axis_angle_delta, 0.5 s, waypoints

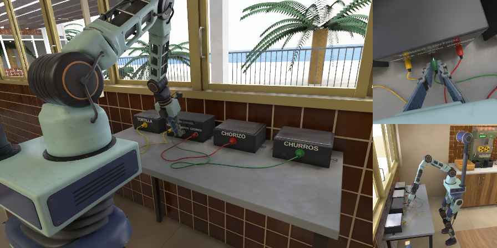R 625 142 859, 41 -3 -91, -6 -100 0, 14. Base. Camera -241 -444 1238, 81 50 -31, 51 -86 -6

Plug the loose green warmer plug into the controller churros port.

position: 1.4 -0.2 0.0; rotation: -0.33 -0.78 -0.53 1.1; gripper: 0.0
base: 0.0 0.0 0.0
